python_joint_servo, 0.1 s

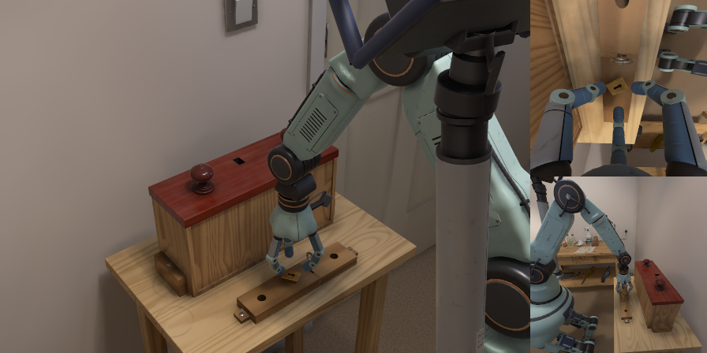R joints -8 22 118 -3 30 -142, 396 63 799, 0 0 -100, -89 45 0, 43, tips 0 -29 147, 26 14 146, -25 15 147. Torso joints 193. Base. Camera -321 671 1673, 65 -49 -58, -61 -79 -1
arm.servo_j([-0.145, 0.390, 2.051, -0.048, 0.520, -2.487])
arm.gripper.move(0.043)
arm.move_thumb(0.000, -0.029, 0.147)
arm.move_index(0.026, 0.014, 0.146)
arm.move_middle(-0.025, 0.015, 0.147)
torso.move(0.193)
base.move(0.000, 0.000, 0.000)

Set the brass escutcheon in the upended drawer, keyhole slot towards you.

arm.servo_j([-0.144, 0.433, 2.054, -0.052, 0.473, -2.483])
arm.move_thumb(0.000, -0.030, 0.147)
arm.move_index(0.025, 0.015, 0.147)
arm.move_middle(-0.026, 0.015, 0.147)
